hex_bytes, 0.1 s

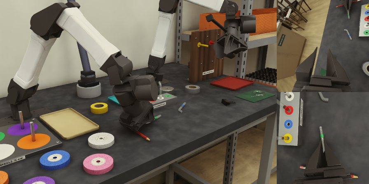R 39 402 886, 34 85 40, 77 -1 -64, 7. L 304 225 1056, -19 60 -77, -54 60 60, 34. Camera 417, 0 33 94, 100 1 0

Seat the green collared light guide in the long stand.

8107FA8018017D47D2FFF8008008008008008008CE
